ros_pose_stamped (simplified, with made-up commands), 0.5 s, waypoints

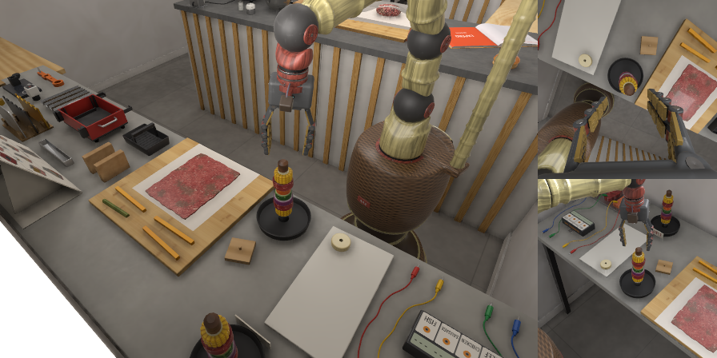R 605 4 272, 3 -6 -100, 69 -72 6, 80. Base. Camera 1024 493 759, -43 -59 -68, -78 62 -4
pose: {position: {x: 0.6054, y: 0.0037, z: 0.2716}, orientation: {x: 0.927, y: 0.374, z: 0.004, w: 0.032}}
gripper: {position: 0.0803}
base: {forward: 0.0000, left: 0.0000, turn_left: 0.000}

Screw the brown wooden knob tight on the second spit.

pose: {position: {x: 0.5510, y: 0.0027, z: 0.2818}, orientation: {x: 0.612, y: 0.776, z: 0.000, w: 0.151}}
base: {forward: -0.0001, left: 0.0000, turn_left: 0.000}
